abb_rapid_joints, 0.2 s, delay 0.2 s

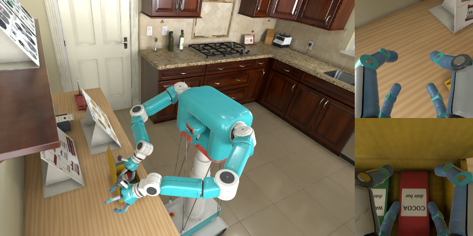R joints 68 20 -72 84 -149 84 41, 567 -56 42, 61 -11 -78, -66 -62 -42, 75, tips 0 -48 123, 48 0 123, 0 41 123, -40 0 123. L joints 74 48 -70 74 -97 34 -42, 686 162 164, 61 -49 -62, -11 -83 55, 66, tips 0 40 123, 40 0 123, 0 -40 123, -39 0 123. Torso joints 480. Base. Camera 878 791 1029, -51 -66 -55, -82 56 9
T_ROB_R: MoveAbsJ [68.1,20.5,-71.8,84.1,-149.0,84.2,41.4], vmax, fine, tool0;
T_ROB_R: g_MoveTo 75.5;
T_ROB_R: Set_thumb [0.0,-48.1,123.1];
T_ROB_R: Set_index [48.3,0.0,123.3];
T_ROB_R: Set_middle [0.0,40.7,122.9];
T_ROB_R: Set_ring [-40.0,0.0,122.7];
T_ROB_L: MoveAbsJ [73.9,48.0,-69.8,74.2,-96.7,33.9,-42.4], vmax, fine, tool0;
T_ROB_L: g_MoveTo 65.9;
T_ROB_L: Set_thumb [0.0,39.8,122.9];
T_ROB_L: Set_index [39.9,0.0,122.7];
T_ROB_L: Set_middle [0.0,-39.6,122.9];
T_ROB_L: Set_ring [-39.5,0.0,123.4];
Set_torso [479.6];
Set_base [0.0,0.0,0.0];

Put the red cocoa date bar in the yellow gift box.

T_ROB_R: MoveAbsJ [68.3,20.5,-71.6,84.0,-148.7,84.3,41.2], vmax, fine, tool0;
T_ROB_R: g_MoveTo 62.0;
T_ROB_R: Set_thumb [0.0,-50.2,123.1];
T_ROB_R: Set_index [49.9,0.0,123.3];
T_ROB_R: Set_middle [0.0,26.7,119.8];
T_ROB_R: Set_ring [-27.9,0.0,120.1];
T_ROB_L: Set_thumb [0.0,40.1,123.0];
T_ROB_L: Set_index [40.2,0.0,122.7];
T_ROB_L: Set_middle [0.0,-39.9,122.9];
T_ROB_L: Set_ring [-39.1,0.0,123.4];
